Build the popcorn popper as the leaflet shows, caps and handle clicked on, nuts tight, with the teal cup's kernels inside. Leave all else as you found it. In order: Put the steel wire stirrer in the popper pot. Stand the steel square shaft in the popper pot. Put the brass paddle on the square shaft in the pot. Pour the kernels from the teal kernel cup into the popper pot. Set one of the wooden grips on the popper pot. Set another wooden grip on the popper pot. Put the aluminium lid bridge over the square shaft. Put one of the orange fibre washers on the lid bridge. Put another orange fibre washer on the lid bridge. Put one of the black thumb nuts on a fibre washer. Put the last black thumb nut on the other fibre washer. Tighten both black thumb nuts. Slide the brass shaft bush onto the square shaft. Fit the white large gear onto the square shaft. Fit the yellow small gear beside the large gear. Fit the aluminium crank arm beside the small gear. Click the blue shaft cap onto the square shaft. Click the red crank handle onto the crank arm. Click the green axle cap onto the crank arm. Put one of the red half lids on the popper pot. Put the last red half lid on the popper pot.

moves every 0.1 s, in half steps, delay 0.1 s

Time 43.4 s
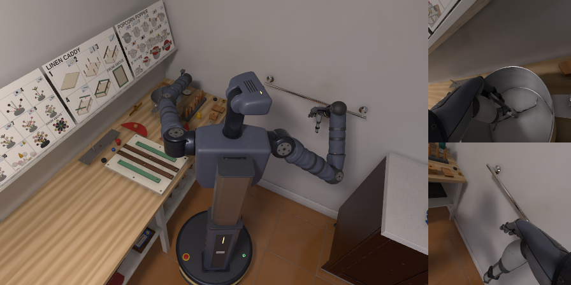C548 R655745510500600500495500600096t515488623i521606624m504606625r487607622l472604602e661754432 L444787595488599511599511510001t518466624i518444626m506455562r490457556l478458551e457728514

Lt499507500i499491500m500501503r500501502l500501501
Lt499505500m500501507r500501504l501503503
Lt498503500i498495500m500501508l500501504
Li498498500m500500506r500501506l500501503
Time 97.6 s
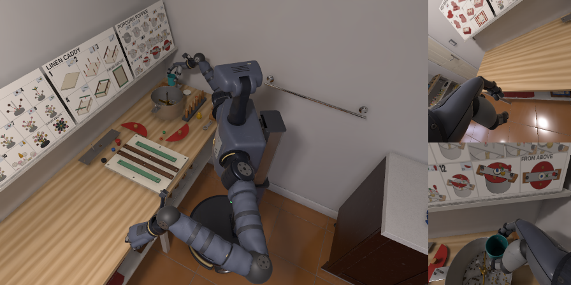C548 R451756612450576459436499576046t514515625i524575625m507575626r490543556l478542551e540767570 L455744343500600500599500510032t514477624i523430625m506429625r490460566l478461560e551715314

R507494535502526501500
R509496543502530501500
R508496547502534501500
R510496548502536501500
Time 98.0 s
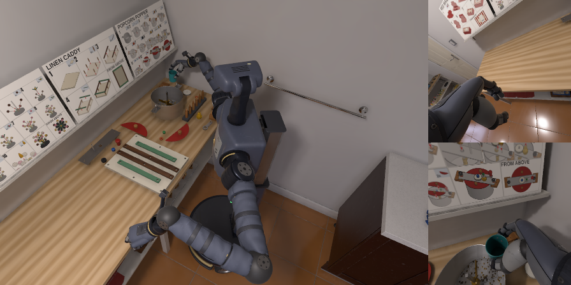C548 R453755621441576472455498589046t514515625i524575625m507575626r490543556l478542551e540767570 L455744343500600500599500510032t514477624i523430625m506429625r490460566l478461560e551715314

R510496548503536499500t502519497e502496504
R509498550503536499500e500494504
R507506549503536499500e494498501
R507516549502536501500e492504498
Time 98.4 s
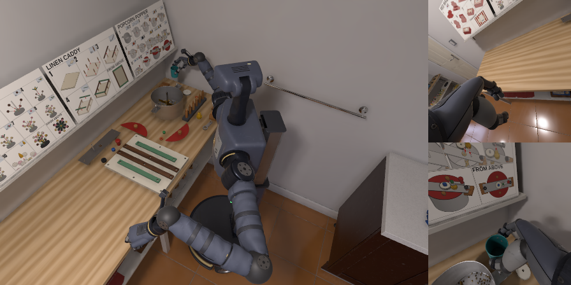C548 R455754631437576487477497597046t515515625i524575625m507575626r490543556l478542551e540766570 L455744343500600500599500510032t514477624i523430625m506429625r490460566l478461560e551715314

R507524549502536501500
R507526549503538499500
R507528549503538499500
R507532549503536499500
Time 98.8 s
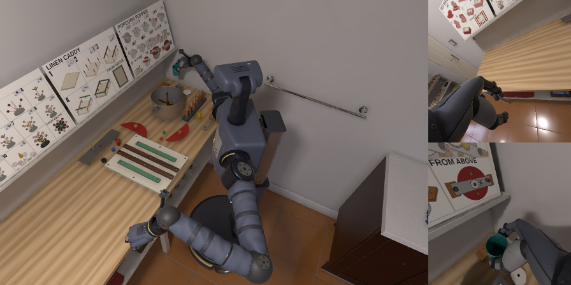C548 R456760644436576508507495600046t515515625i524575625m507575625r490543556l478542551e537768570 L455744343500600500599500510032t514477624i523430625m506429625r490460566l478461560e551715314

R507544549503536499500
R507558549503536499500
R507574546503534499500e477514488
R506584539500530500500e481516486
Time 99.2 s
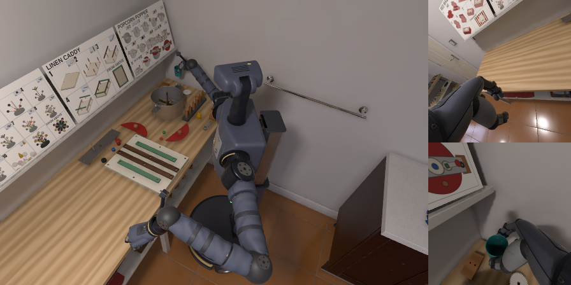C548 R458772655441576526532494594046t515515625i524575625m507575625r490543556l478542551e532770568 L455744343500600500599500510032t514477624i523430625m506429625r490460566l478461560e551715314

R504586528500522500500
R503578518501514498500
R503566511503508499500
R501554506502506501500
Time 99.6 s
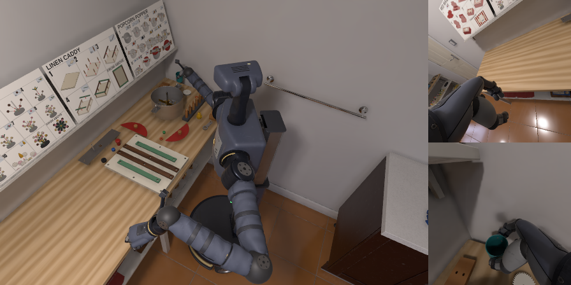C548 R459787660444577532543493590046t515515625i524575625m507575625r490543556l478542551e529773565 L455744343500600500599500510032t514477624i523430625m506429625r490460566l478461560e551715314

R501540503
R500526500
R500516500
R500506500
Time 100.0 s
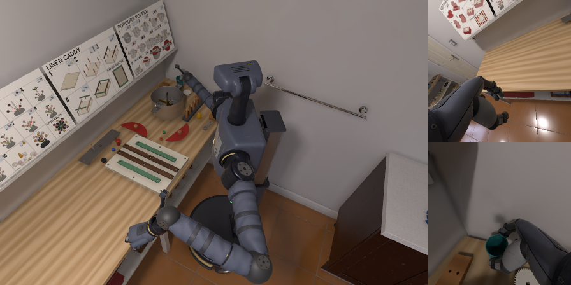C548 R459795661444576534545493589046t515515625i524575625m507575625r490543556l478542551e527776563 L455744343500600500599500510032t514477624i523430625m506429625r490460566l478461560e551715314

hold
hold
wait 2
R502510501
R502522501498500499500
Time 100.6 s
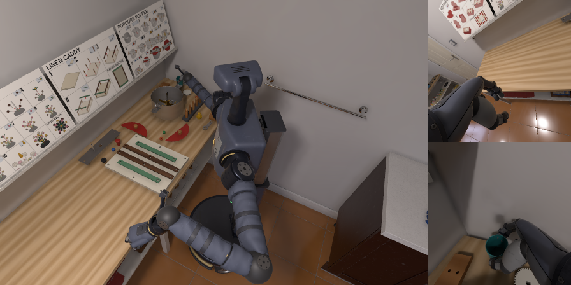C548 R459795661444576534545493589046t515515625i524575625m507575625r490543556l478542551e527776562 L455744343500600500599500510032t514477624i523430625m506429625r490460566l478461560e551715314

R500526500e503500499
R500518500t502514498i499494499m499492498
R500510500t501505500i500498500m500497500
Rt500499500i500501500m500501500
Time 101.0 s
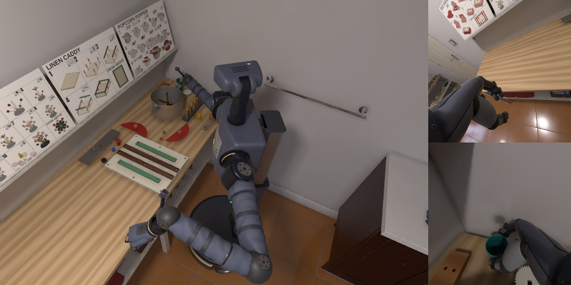C548 R459800661445576533545493589046t516514625i524575625m506575626r490543556l478542551e527776562 L455744343500600500599500510032t514477624i523430625m506429625r490460566l478461560e551715314

Rt499498500i500502500m501502500
Rt499497500i500503500m500503500
Rt499496500i500504500m500504500
Rt500490500i500512500m500512500r500498504l500498504
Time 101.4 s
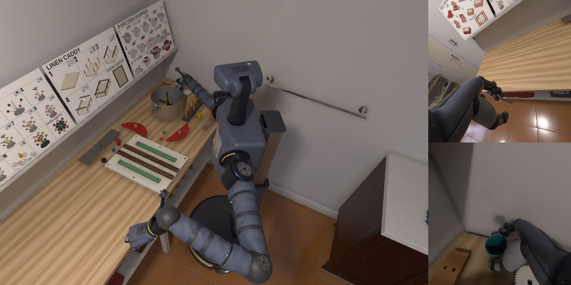C548 R459800661445576533545493589054t515510625i524579626m507579626r490543556l478542551e527776562 L455744343500600500599500510032t514477624i523430625m506429625r490460566l478461560e551715314

Rt500490500i500513500m500514500l500499503
Rm500512499r500498507l501498505
Rm499510499r500500504l501500503
Rr500500502l500500503
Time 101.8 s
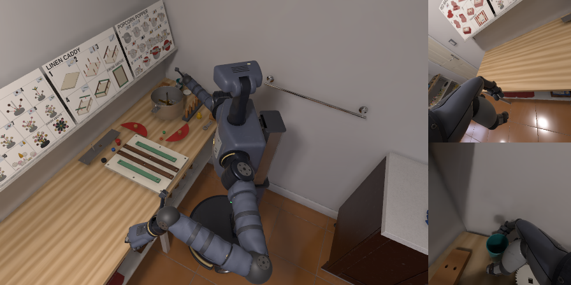C548 R458801660445577533544494589075t515501625i524592626m506589626r490541562l479540556e527776562 L455744343500600500599500511032t514477624i523430625m506429625r490460566l478461560e551715314

R507496504t500501500m499508499r500500502l500500502 L501498503
hold
Rm500508498r500500502l500500501
Rr500500502l500500501
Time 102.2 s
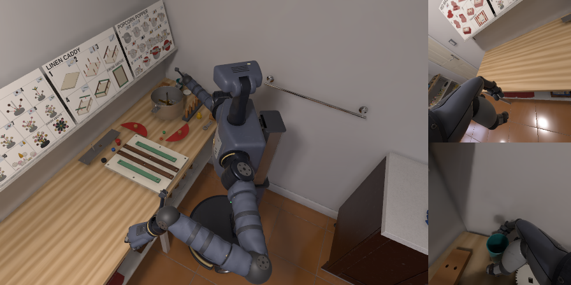C548 R458801660445576533544493589075t515501625i524592626m506590626r490541564l478540558e527776562 L455744343500600500599500511032t514477624i523430625m506429625r490460566l478461560e551715314

Rt500502500i500497500m500500499l501499502
R507498504t500503500i500496500m500498500l501499501
R504498505i500496500m500498500
R497496505t500503500
R487492506501502503500t500499500i500500499m500501500 L503500499
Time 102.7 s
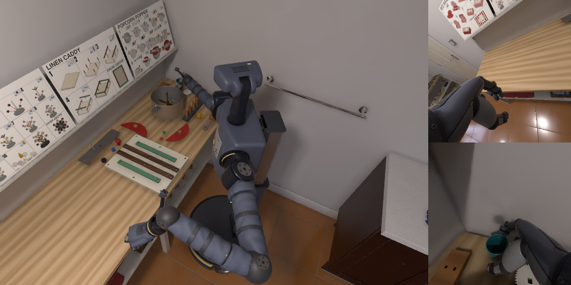C548 R458800661445576533545493589067t515504625i524588626m506586626r490541566l479539559e527776562 L455744343500600500599500510032t514477624i523430625m506429625r490460566l478461560e550715314

R478486510502502504500t500505500i500497500m500498499r500500499l500500499
R472480511t500512500i499494500m500495499r500500497l500500497
R467478512498498496500t501517499i499492500m500493499l501500497
R463478510492494490500t500497500i500503500m500504501r500500502l500500501
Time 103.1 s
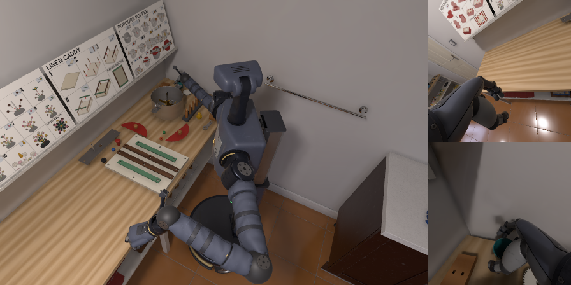C548 R453797663445576534545493589051t515515625i523582625m506581625r490541563l479539557e522774564 L455744343500600500599500510032t514477624i523430625m506429625r490460566l478461560e551715314

R467486503485490482500m500506501r500500502l500500502
R473500495482488475500t499493500i501502500m500503500r500500502
R465512488482490475500t500491500i500507500m500507500l500500501
R454516483485492479500t500484499i500515500m500515500
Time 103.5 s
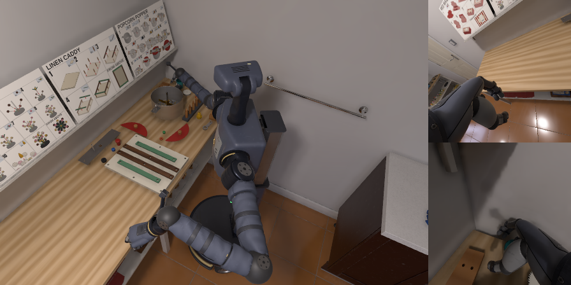C548 R447796662454586523539496592063t515508625i524586625m506586625r490540566l479539559e516768569 L455744343500600500599500510032t514477624i523430625m506429625r490460566l478461560e551715314

R448512485490494486500t500484499i500516500m500516500
R449508487494496491500
R454504491
R460504492498498499500
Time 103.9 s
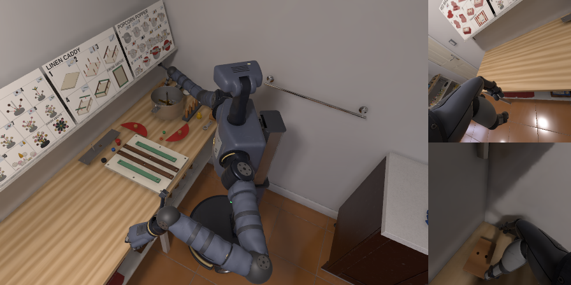C548 R435799659462591515535500594096t515491624i524603625m506603625r490540566l478539560e503760571 L455744343500600500599500510032t514477624i523430625m506429625r490460566l478461560e551715314

R468504494
R474502496500500500500
R479500496
R485500498
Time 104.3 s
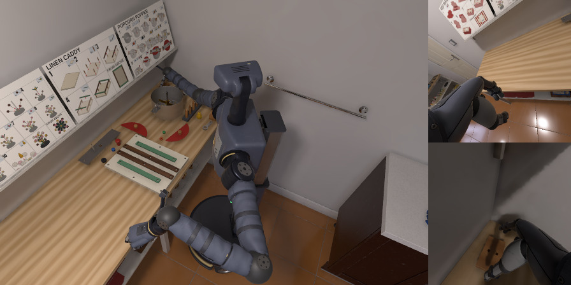C548 R429800658462591514534500594096t515491624i524603625m506603625r490540566l478539560e497758570 L455744343500600500599500510032t514477624i523430625m506429625r490460566l478461560e551715314

hold
hold
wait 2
R498514499
R498526499
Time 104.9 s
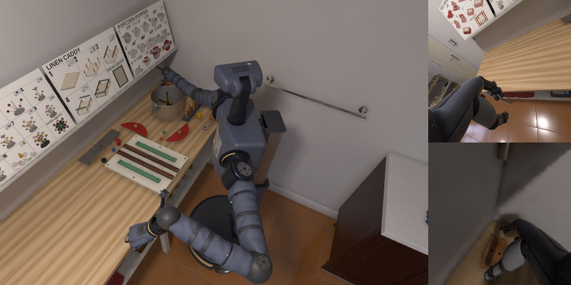C548 R428800658462591514534500594096t515491624i524603625m506603625r490540566l478539560e496757570 L455744343500600500599500510032t514477624i523430625m506429625r490460566l478461560e551715314

R498536499
R499536502
R500530500
R500518500
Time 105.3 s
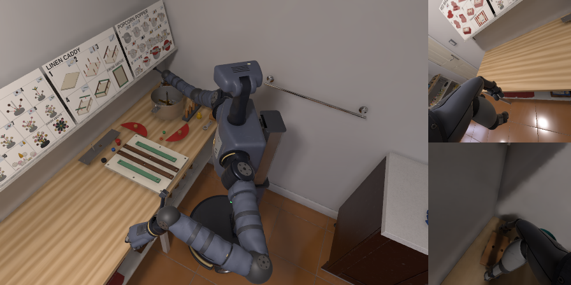C548 R428807658462591514534500594096t515491624i524603625m506603625r490540566l478539560e494757569 L455744343500600500599500510032t514477624i523430625m506429625r490460566l478461560e551715314

R500508500
R500506500
hold
hold
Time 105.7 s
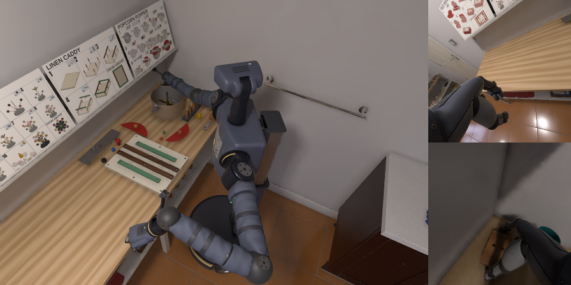C548 R428808658462591515535499594096t515491624i524603625m507603625r490540566l478539560e494757569 L455744343500600500599500510032t514477624i523430625m506429625r490460566l478461560e551715314

R500500500t500504501i500499500m500498500
R500496500t500510502i500496501m500495500r500500499l500501499
Rt500519503i499492502m500490501r500500497l501500497
Rt501528502i499486503m500486501l501500497
Rt501527500i499486502m499487500r500500497l501501497
